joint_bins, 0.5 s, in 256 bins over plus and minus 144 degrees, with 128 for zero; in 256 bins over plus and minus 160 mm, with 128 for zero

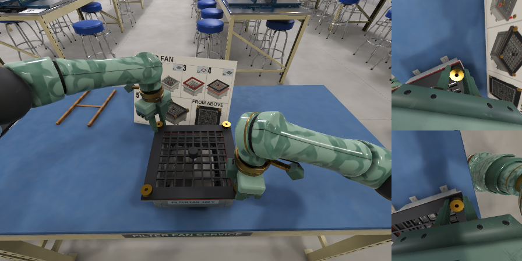R joints 66 33 -69 128 122 -137 -126, 347 -112 126, 0 0 -100, -100 9 0, 29. L joints 100 18 -107 66 127 -91 126, 582 130 126, -1 0 -100, 79 -61 -1, 29. Torso joints 334. Base. Head 0 46. Camera 148 0 551, 69 0 -72, 0 -100 0

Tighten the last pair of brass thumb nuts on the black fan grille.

136 130 120 128 124 139 180 0 123 129 138 128 123 121 75 0 128 128 128 128 128 128
